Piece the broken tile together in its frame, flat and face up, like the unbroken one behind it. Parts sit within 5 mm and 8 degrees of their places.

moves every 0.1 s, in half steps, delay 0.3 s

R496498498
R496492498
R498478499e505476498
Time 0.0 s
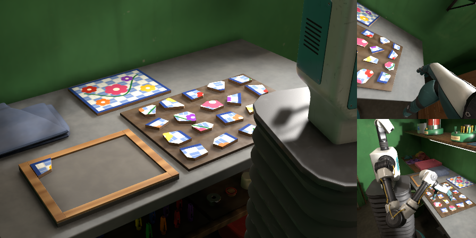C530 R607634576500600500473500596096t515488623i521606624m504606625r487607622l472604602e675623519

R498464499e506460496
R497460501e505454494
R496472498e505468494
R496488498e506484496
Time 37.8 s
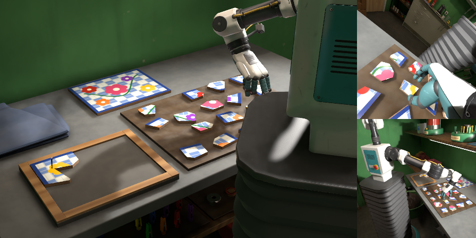C530 R552674584500600500558500418044t515518624i524576625m506576625r490540566l479539560e591588562

hold
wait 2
R499516497
R499536497
R499538497
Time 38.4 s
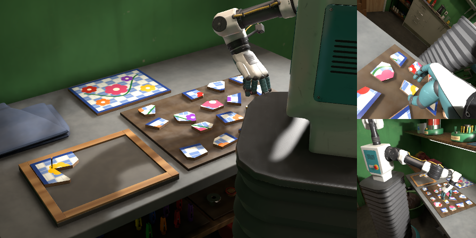C530 R552674584500600500558500418044t515518624i524576625m506576625r490540566l479539560e591589562

R499526497
R499512497
hold
hold
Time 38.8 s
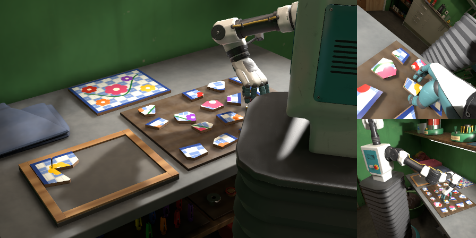C530 R552682584500600500558500418044t515518624i524576625m506576625r490540566l479539560e590601557

hold
Rt500512500i500488500m500488500
hold
Rt500512500i500488500m500488500
Rt500504499i500501499m500501499r500500499l500500499
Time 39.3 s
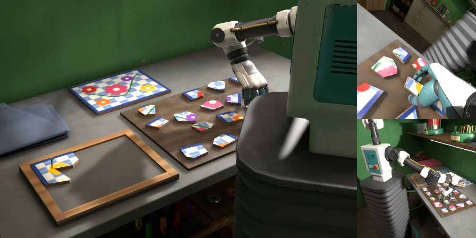C530 R552682584500600500558500418033t515523625i524570626m506571626r490540566l479539560e590602556

Rt500508498i499500499m500500498r500500497l500500497
Rt501510497m500499498l501500497
R501494498t501511497i499494499m500493498r500500497
R501488498i499493499r500500497l501501498
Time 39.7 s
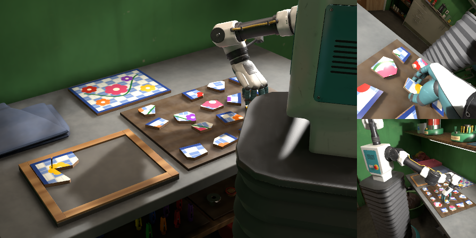C530 R552682584500600500558500418032t515524625i524570625m506571625r490540564l479539558e590601557

R501480498l500500498
R499472497r500500497l500500498
R499466497i500495499r500500497l500500498
R499462497
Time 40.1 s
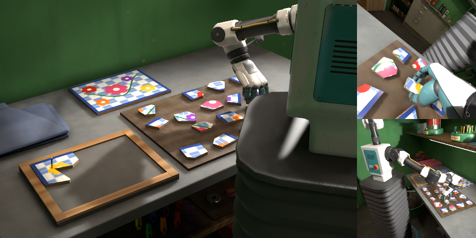C530 R552681585500600500558500418031t515524624i523569626m507570625r490540561l479540556e590599558

R501470498m500495499r500501497l500501498
hold
hold
R500496496m499494498r499501499l500501498
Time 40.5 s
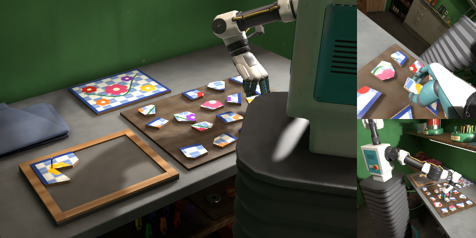C530 R552675585500600500558500418031t515524624i524569626m507570625r490540559l479540553e591589561

hold
R496494494500502500500
R475490482500508500500r500501499
R448486464498516499500
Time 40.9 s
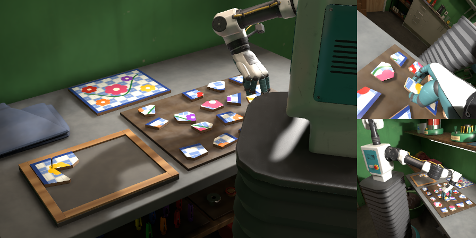C530 R552674584500600500558500418031t515524624i524569626m506570625r490542557l478542551e591589562

R418486444496526498500
R398488430495534498500
R387490424495536498500
R386494423496536498500
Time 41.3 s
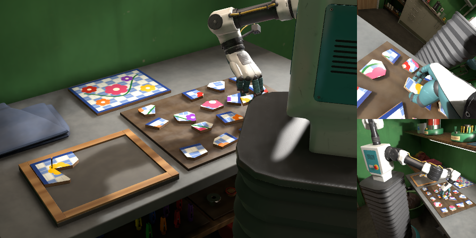C530 R542673578501600499548498412031t515524624i524569626m506570625r490542556l478542551e589595560

R387496424496536500500
R389496424494536499500
R388494422494536499500
R388496422496536500500
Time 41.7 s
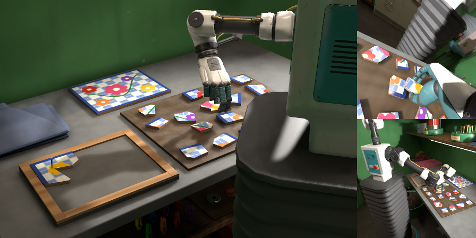C530 R519672562501600495524494403031t515524624i524569626m506570625r490542556l478542551e578612552

R390496423496538500500
R389498424495538502500
R389498424495536502500
R388498422495536502500
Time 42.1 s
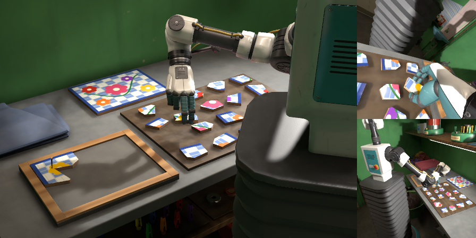C530 R492671544500599490494490401031t515524624i524569626m506570625r490542556l478542551e564624542

R390498423495536502500
R392500423497536503500
R392500423497538503500
R392502423496538505500
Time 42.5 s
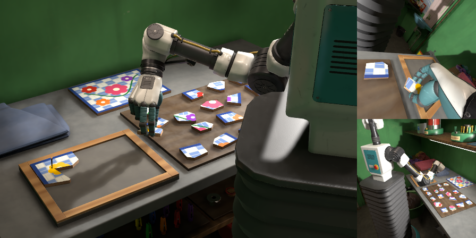C530 R471671529497599486472486405031t515524624i524569626m506570625r490542556l478542551e549632528

R390502423496536505500
R395502427498534505500
R407504434498532505500
R425506447498526504500
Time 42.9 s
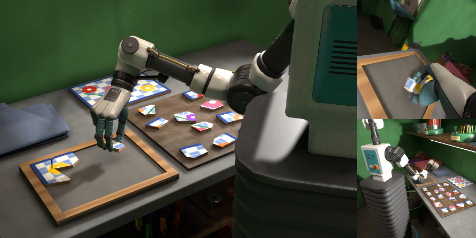C530 R448672513491598484448482416031t515524624i524569626m506570625r490542556l478542551e535634511

R449506462499518502500
R469506477501512503500
R487504490
hold
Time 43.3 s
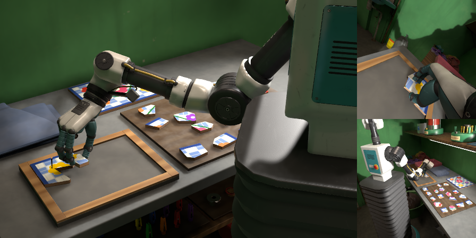C530 R430674501487598484433479429031t515524624i524569626m506570625r490542556l478542551e525632499

hold
hold
hold
hold
R503498499
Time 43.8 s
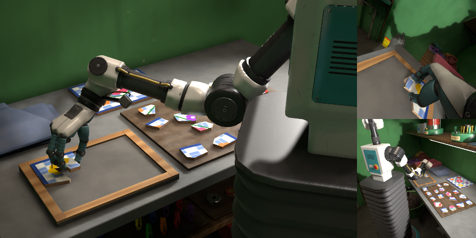C530 R429674500485598485432479430031t515524624i524569626m506570625r490542556l478542551e524632498

R504498500
hold
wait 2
R502502496
R502508495
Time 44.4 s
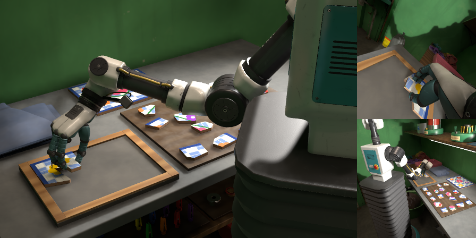C530 R430675501485598485432479430031t515524624i524569626m506570625r490542556l478542551e525632498

R502514495
R502516496
R502512496
R501506498
hold
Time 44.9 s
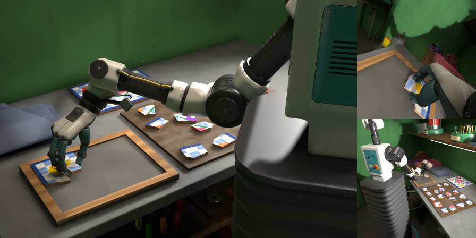C530 R430678500486598485432479430031t515524624i524569626m506570625r490542556l478542551e525632498

R498498499
R496496500
R496496500
hold
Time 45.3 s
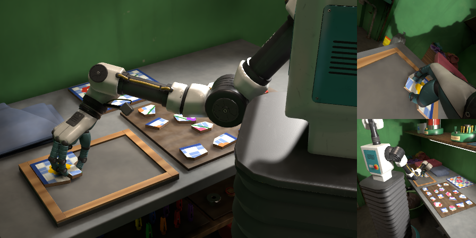C530 R430679500485598485432479430031t515524624i524569626m506570625r490542556l478542551e524632498

hold
R501496498
hold
hold
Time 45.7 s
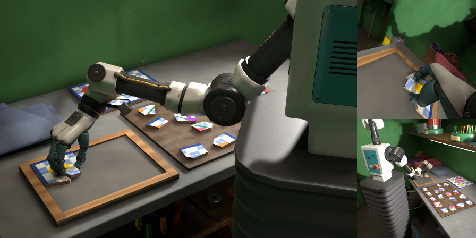C530 R429679500485598485432479430031t515524624i524569626m506570625r490542556l478542551e524632498

Rt501505499i499497499m500497499
R501498498t499500500i500499500m500499500
Rt500498500i500502500m500502500
Rt500496500i500505500m500505500
Ri500504500
hold
Rt500497500
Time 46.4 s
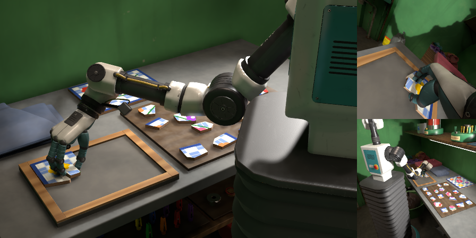C530 R428679500485598485432479430035t515522624i524571626m506572625r490542556l478542551e523631498

hold
Rt500497500
hold
R502496496
R502492496t500497500
R501484498
R501474498t500501500i500501500r500498502l500499501
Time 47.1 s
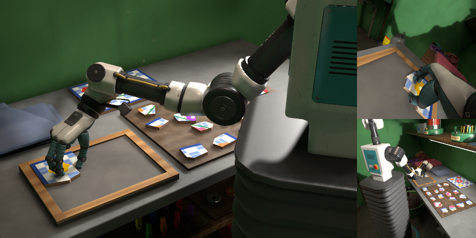C530 R428679501485598485432479430040t516519624i524574626m506574625r490542556l478542551e523631498

R501466498507500494500r500498506l501498505
R498460495516500483500l500499504
R497464492519500482500l501499506
R498480495511500490500r500500502
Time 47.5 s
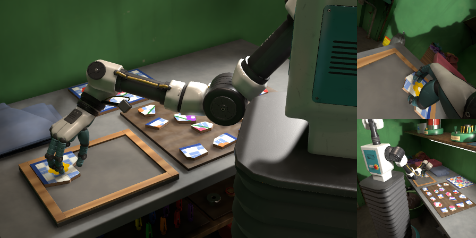C530 R429675501487598487432481429042t516518624i524574626m506574625r490541558l478540552e523631497

Rr500500502l501499504
R503496499r500500502l500500502
Rr500500502
Rr500500502
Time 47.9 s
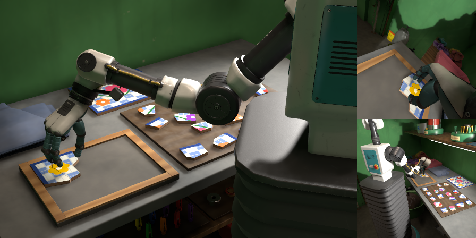C530 R428671500495600495431493428041t516519624i524575626m506575625r490540563l479539558e519629494

Rr500500502 B497497502
B492492504
B486486507
B481481510
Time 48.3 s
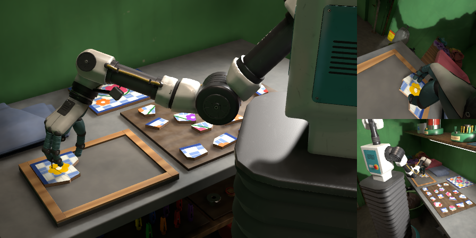C530 R429671500495600495431493428041t516519624i524575626m506575625r490540565l479539559e519629494

R507496503500500500500 B477477513
B473472515
B470469517
B468468518
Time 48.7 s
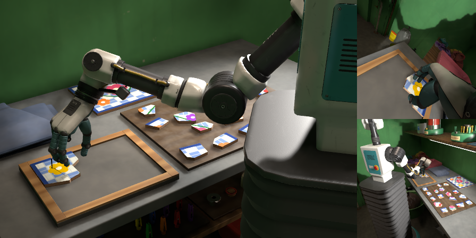C530 R437671502496600495433493426041t516519624i524575626m506575625r490540566l479539559e528629499

B467467518
B467466518
B468467518
B470470517
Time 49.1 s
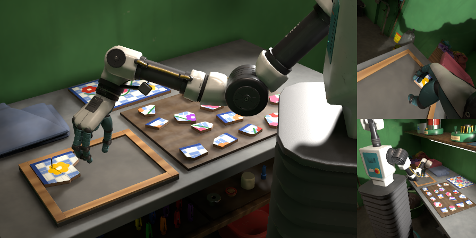C530 R448671506496600495437494423041t516519624i524575626m506575625r490540566l479539559e541629507

B472472516
B476476513
B481481510
B486485508
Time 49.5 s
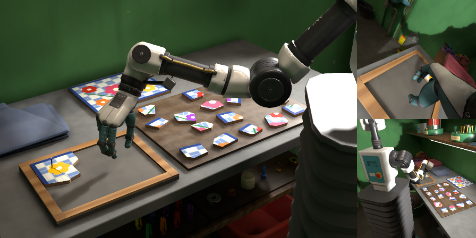C530 R462671510496600495441493420041t516519624i524575626m506575625r490540566l479539559e553629516

B491491505
hold
hold
hold
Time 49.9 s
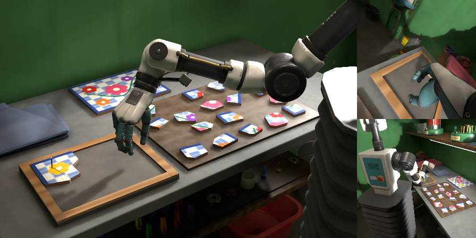C530 R470671513496600495443493418041t516519624i524575626m506575625r490540566l479539559e560629521

hold
hold
hold
hold
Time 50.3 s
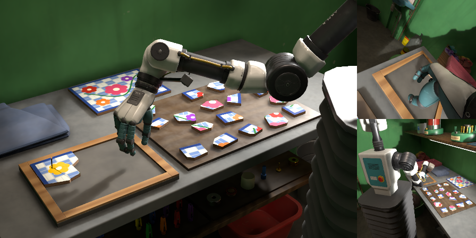C530 R469671512496600495443494418041t516519624i524575626m506575625r490540566l479539559e560629521

hold
hold
R517492521500502500500t499494500i500506500m500506500
R536488551500504500500t499489500i500511500m500512500
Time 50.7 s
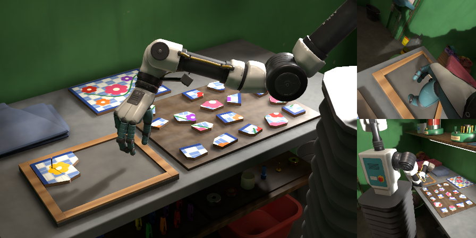C530 R470671513496600495443493418041t516519624i524575626m506575625r490540566l479539559e560629521

R556490582501506498500m500510500
R568492598503506499500t500494500
R573494607503506499500
R575494608501506498500
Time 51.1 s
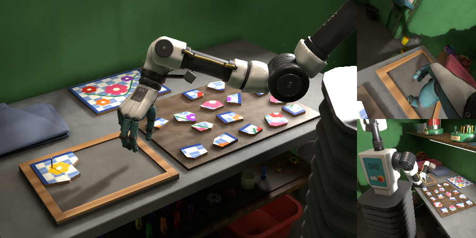C530 R474670520496600495442494419056t515512624i524582626m506583626r490540566l479539559e566633528

R571496606501506498500
R573498607501506498500
R573498607501508498500
R575498608501508498500
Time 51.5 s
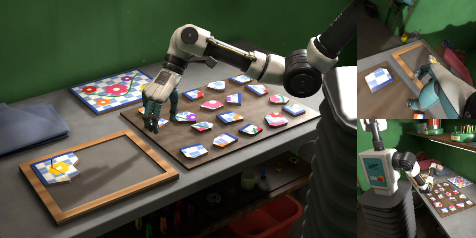C530 R491669546497600496437495422063t515508624i524585626m506586625r490540566l479539559e580636549

R571498606501506498500
R571498606503506499500
R573500607503506499500
R573500607501506498500
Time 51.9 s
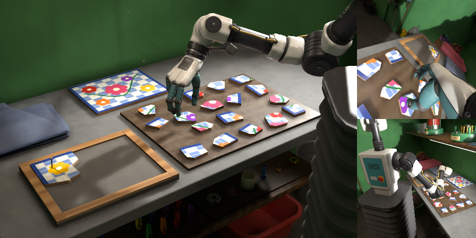C530 R506670569498600497434496425063t515508624i524585626m506586625r490540566l479539559e598627572

R570500608501508498500
R569502605501508498500
R573502607503506499500
R572502609503506499500
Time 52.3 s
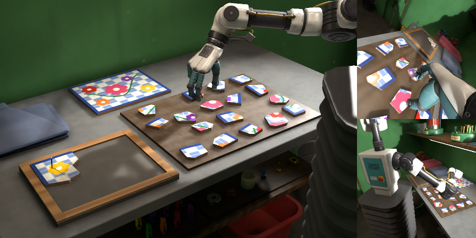C530 R519670589499600498431498428063t515508624i524585626m506586625r490540566l479539559e611609590

R571504606501508498500
R570506603501508498500
R563504589501506498500
R550504570
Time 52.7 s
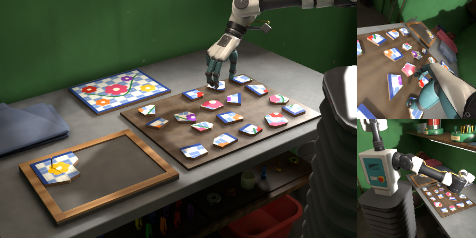C530 R533671613499600500427499432063t515508624i524585626m506586625r490540566l479539559e616593598

R535506549501502498500
R523506528501502498500
R511502509
R504498500
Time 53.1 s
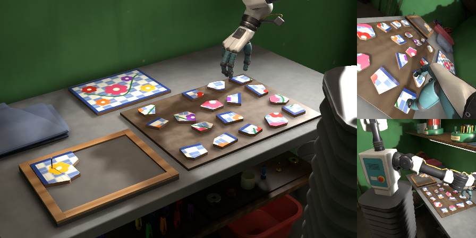C530 R545673631499600500424499435063t515508624i524585626m506586625r490540566l479539559e614593598

hold
hold
hold
hold
